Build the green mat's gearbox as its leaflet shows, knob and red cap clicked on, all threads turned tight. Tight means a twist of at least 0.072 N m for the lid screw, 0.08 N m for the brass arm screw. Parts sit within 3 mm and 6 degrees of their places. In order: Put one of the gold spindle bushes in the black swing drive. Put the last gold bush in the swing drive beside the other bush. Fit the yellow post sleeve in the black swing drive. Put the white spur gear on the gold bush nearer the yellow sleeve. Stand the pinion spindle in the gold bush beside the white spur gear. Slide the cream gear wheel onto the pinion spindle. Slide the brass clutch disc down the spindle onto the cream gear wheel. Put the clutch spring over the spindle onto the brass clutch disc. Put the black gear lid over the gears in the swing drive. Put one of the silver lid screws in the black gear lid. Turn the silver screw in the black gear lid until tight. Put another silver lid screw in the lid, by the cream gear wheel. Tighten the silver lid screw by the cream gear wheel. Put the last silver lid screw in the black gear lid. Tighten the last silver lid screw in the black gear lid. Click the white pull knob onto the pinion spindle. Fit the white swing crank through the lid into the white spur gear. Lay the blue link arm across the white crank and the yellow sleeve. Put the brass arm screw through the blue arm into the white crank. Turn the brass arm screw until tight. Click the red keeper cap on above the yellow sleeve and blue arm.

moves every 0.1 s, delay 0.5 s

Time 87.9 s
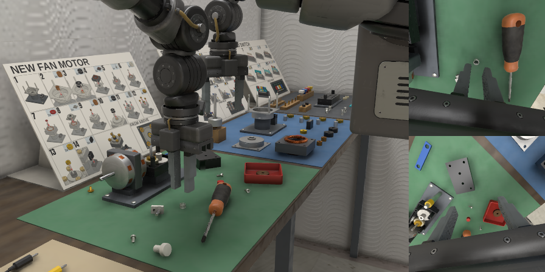C515 R512550496500600500592500538072e551458537 L490575434500600500581500442021e464476388

hold
L500500499500500500488
hold
hold
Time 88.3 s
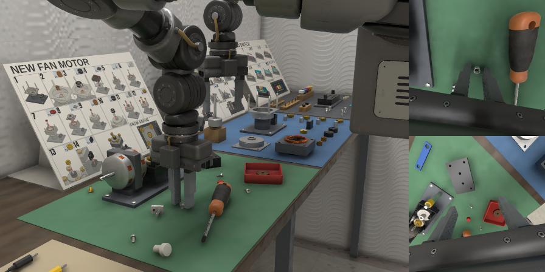C515 R512550496500600500592500538072e551458537 L490584435500600500581500442021e464482390

hold
L501500500500500500497
hold
hold
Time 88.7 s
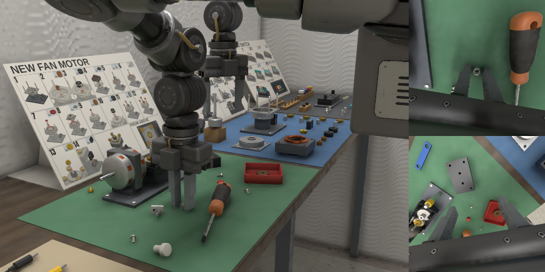C515 R512550496500600500592500538072e551458537 L490584435500600500581500442014e464483391

L500500500
L499498501
L495486507500498500500
L490473516500496500500
L483463528500492500500
L477462536500490500500
L473461542500489500500
L472461543500489500500
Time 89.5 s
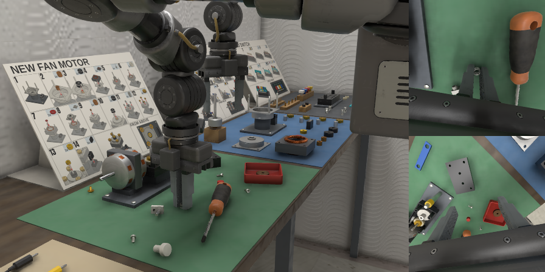C515 R512550496500600500592500538072e551458537 L490584435500600500581500442011e464483391

L474462542500489500500e518477527
L475466539500490500500
L482484528500493501500
L490503515500496501500
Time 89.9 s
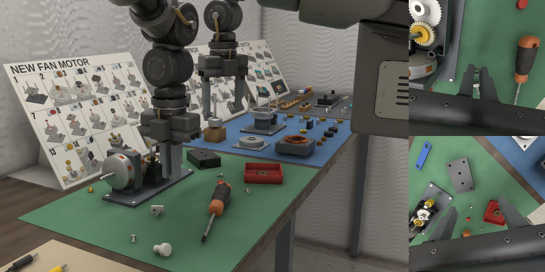C515 R513550496500600500592500538072e551458537 L483571446500600500587500451011e466475393

L496511505
hold
hold
hold
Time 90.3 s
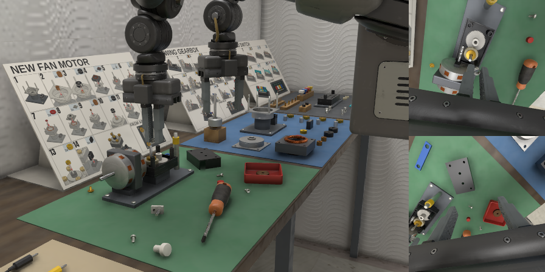C515 R512550496500600500592500538072e551458537 L474557461501600500593499463011e472467403

hold
hold
hold
L501502499
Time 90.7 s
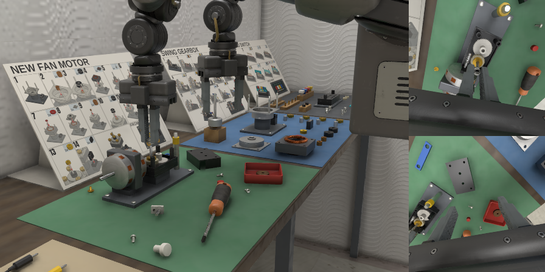C515 R512550496500600500592500538072e551458537 L472560464500600500594500465011e474468406

L501503499
L501504500
L500504500
L500504500
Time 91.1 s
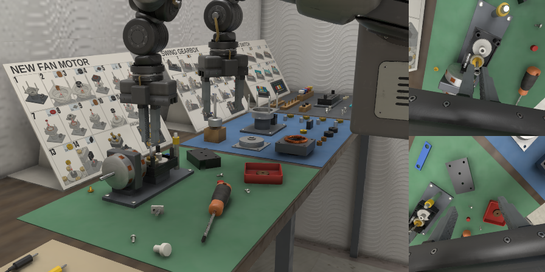C515 R512550496500600500592500538072e551458537 L472560464500600500594500465011e474468406

L500504500
L500505500
L500506500
L500506500
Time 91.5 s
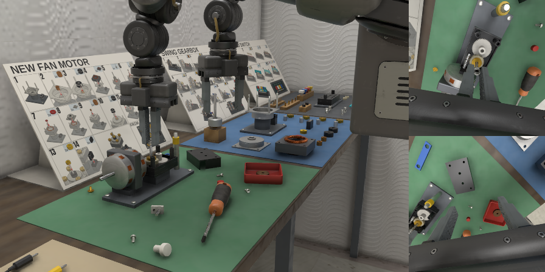C515 R512550496500600500592500538072e551458537 L472561463500600500594500465011e473469406

L500506500
L501507500
L501507499
L500507499
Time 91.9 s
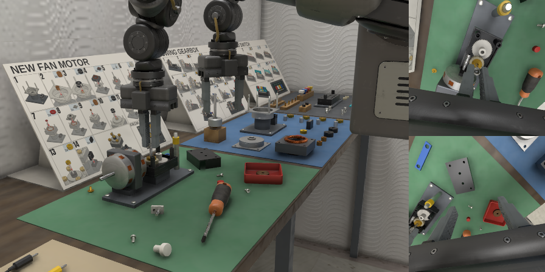C515 R512550496500600500592500538072e551458537 L472563464500600500594500465011e473470407

L500506499
L500505500
L500503500
hold
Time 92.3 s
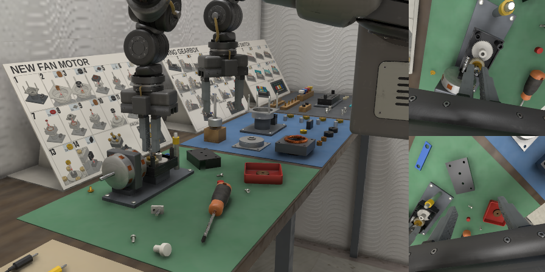C515 R512550496500600500592500538072e551458537 L472565464500600500594500465011e473472407

hold
L500500500
hold
hold
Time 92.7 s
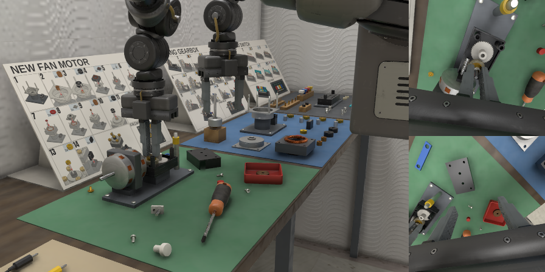C515 R512550496500600500592500538072e551458537 L472567463500600500594500465011e473474407

L500500500500500500508
hold
hold
hold
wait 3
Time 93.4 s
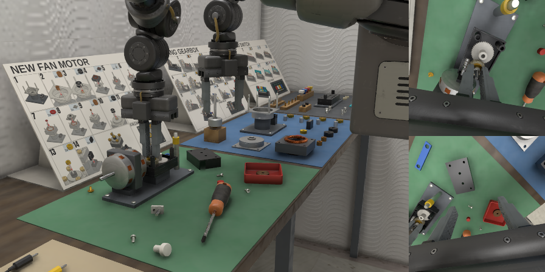C515 R512550496500600500592500538072e551458537 L472568463500600500594500465019e473474407

hold
R497506501 L500489500
R493513503 L500478498
R487526505 L498469490
R482535507 L495469479
R478542508 L490476461e486478460
R477541508 L485484446e482482447
R481533507 L483489436e481486438
R487522504 L484491434e484490436
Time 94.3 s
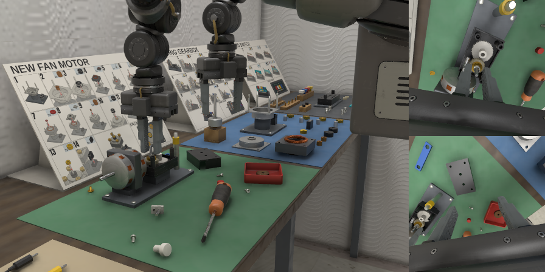C515 R511552496500600500592500538072e550459537 L472564463499600500594500465019e473472407

R494511502 L485491434e488491436
L486492439e492493440
L489493453e496495454
L492495469e499496470
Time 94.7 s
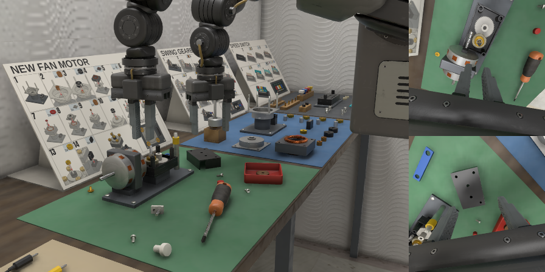C515 R504566500500600500592500538072e545470535 L469555451499600500594501465019e468464393

R500500501 L496498485
hold
hold
hold
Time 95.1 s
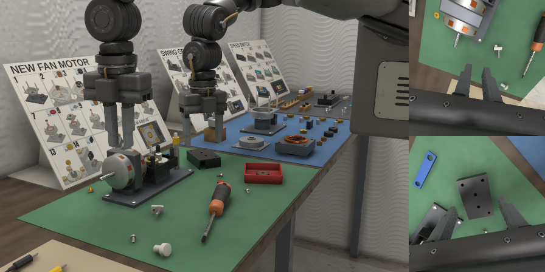C515 R501572501500600500592500538072e543474534 L462551427499600500594501465019e463460369

hold
R500507499
R500515499
R501522500
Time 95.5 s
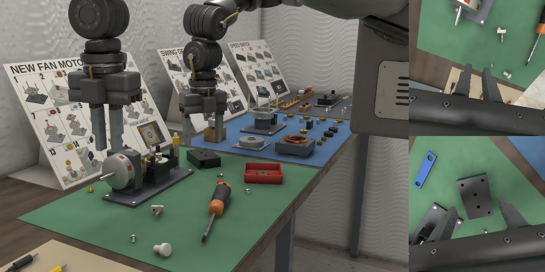C515 R501572501500600500592500538072e543474534 L460550418500600500594500465019e463460361

R500522500
R500517500
R500511499
R500505500500500500500
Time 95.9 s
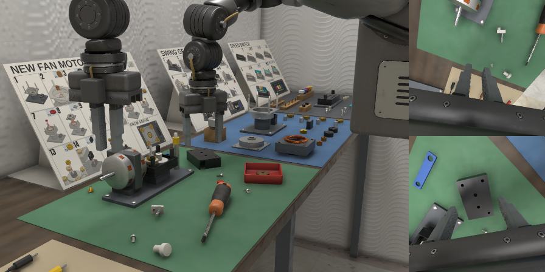C515 R501573501500600500592500538072e543475534 L460550418500600500594500465019e463459362

hold
hold
hold
R500500500500500500460
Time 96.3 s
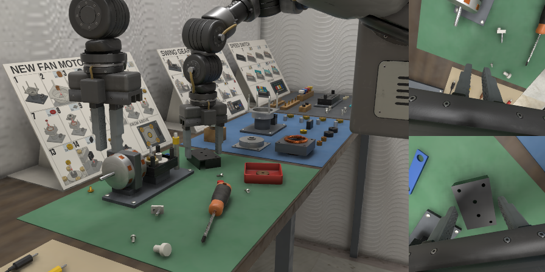C515 R501581501500600500592500538072e542481534 L460550419500600500594500465019e463459362

R500500500500500500460
R500500500500500500460
R500500500500500500460
R500500500500500500460
R500500500500500500490
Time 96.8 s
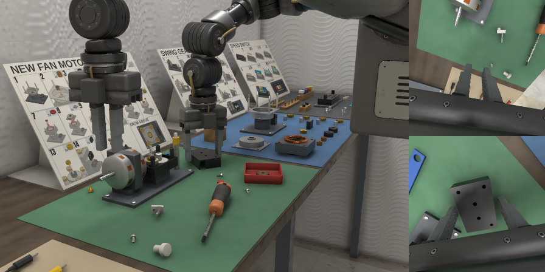C515 R501582501500600500592500538072e541482534 L460550419500600500594500465019e463459362

R500500499500500500490
R500500499500500500490
hold
hold
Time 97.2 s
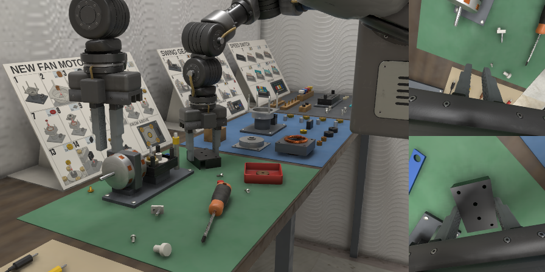C515 R501582501500600500592500538057e541482534 L460550419500600500594500465019e463459362

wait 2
R501494500
R501487500
R500474500e504478501
R500464500
R500455500
R500454499
R497456496500503500500
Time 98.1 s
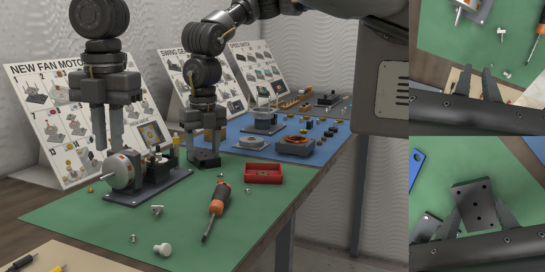C515 R501582500500600500592500538057e541481534 L460550419500600500594500465019e463459362

R492462490500508500500
R484470480500516499500
R476479469500524499500
R468488458500532499500e473491457
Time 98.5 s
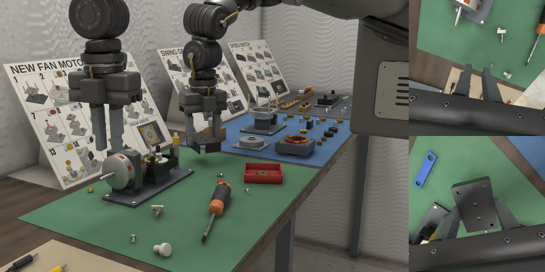C515 R501570501500600500592500538057e543472534 L460550419500600500594500465019e463460362

R463495451500537500500e469495448
R459498447501540501500e468501441
R460501447500541501500e471506440
R468508457500534501500e477511449
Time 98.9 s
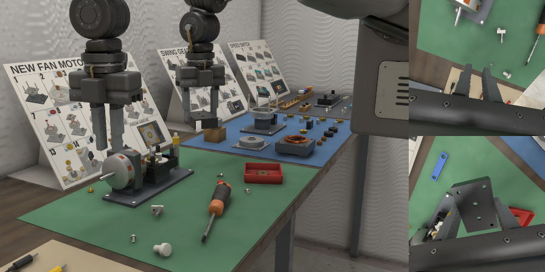C515 R498555497500600500596500529057e544463531 L460550419500600500594500465019e463460362

R477517469500525501500e483516462
R488524484500513501500
R495526495
R499518500500501500500
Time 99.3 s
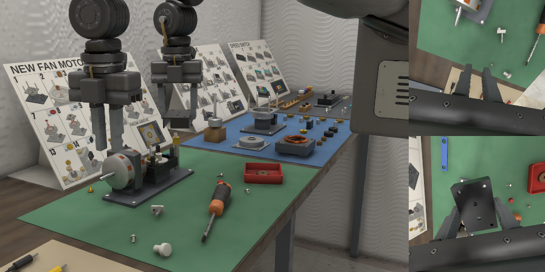C515 R484552480501600500599499484057e532462513 L460550419500600500594500465019e463459362

hold
R500500500500500500500
hold
hold
